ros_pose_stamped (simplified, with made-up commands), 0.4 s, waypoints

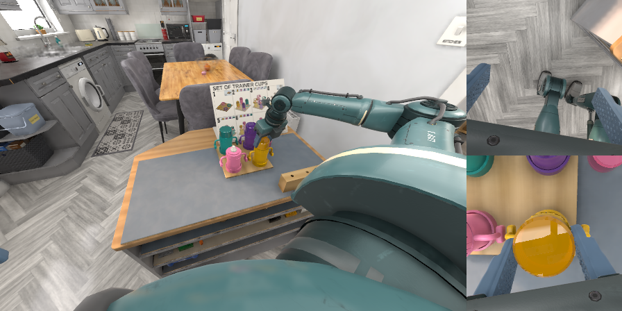R 428 -470 134, 31 -5 -95, -16 -99 0, 56. L 419 279 198, -1 1 -100, 11 -99 -1, 110. Base. Head -38 41. Camera 95 -52 513, 59 -47 -66, -62 -78 0
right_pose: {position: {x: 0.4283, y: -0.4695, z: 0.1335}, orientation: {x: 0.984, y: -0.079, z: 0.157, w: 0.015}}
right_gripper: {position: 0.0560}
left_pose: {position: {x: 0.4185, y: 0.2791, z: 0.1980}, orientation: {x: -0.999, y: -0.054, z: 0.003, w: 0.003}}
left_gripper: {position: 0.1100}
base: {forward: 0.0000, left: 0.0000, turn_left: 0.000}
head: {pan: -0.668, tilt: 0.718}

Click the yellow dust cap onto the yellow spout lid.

right_pose: {position: {x: 0.4283, y: -0.4695, z: 0.1415}, orientation: {x: 0.984, y: -0.084, z: 0.155, w: 0.015}}
right_gripper: {position: 0.0435}
left_pose: {position: {x: 0.4183, y: 0.2777, z: 0.1989}, orientation: {x: -0.999, y: -0.054, z: 0.003, w: 0.004}}
base: {forward: -0.0001, left: 0.0002, turn_left: 0.000}
head: {pan: -0.666, tilt: 0.718}
